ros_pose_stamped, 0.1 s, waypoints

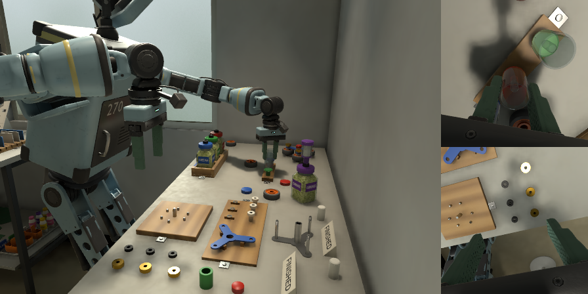R 388 -392 266, -1 1 -100, 0 -100 -1, 80. L 600 261 76, 0 -1 -100, -89 -46 0, 33. Base. Camera 706 -1026 494, -23 93 -28, 97 24 0
right_pose: {position: {x: 0.3880, y: -0.3918, z: 0.2658}, orientation: {x: -1.000, y: 0.000, z: 0.003, w: 0.005}}
right_gripper: {position: 0.0800}
left_pose: {position: {x: 0.6003, y: 0.2607, z: 0.0757}, orientation: {x: 0.853, y: -0.522, z: 0.002, w: 0.004}}
left_gripper: {position: 0.0328}
base: {forward: 0.0000, left: 0.0000, turn_left: 0.000}

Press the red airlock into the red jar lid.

right_pose: {position: {x: 0.3881, y: -0.3917, z: 0.2663}, orientation: {x: -1.000, y: 0.000, z: 0.000, w: 0.000}}
left_pose: {position: {x: 0.5997, y: 0.2606, z: 0.0833}, orientation: {x: 0.850, y: -0.526, z: 0.004, w: 0.008}}
left_gripper: {position: 0.0227}
base: {forward: 0.0002, left: 0.0001, turn_left: 0.000}
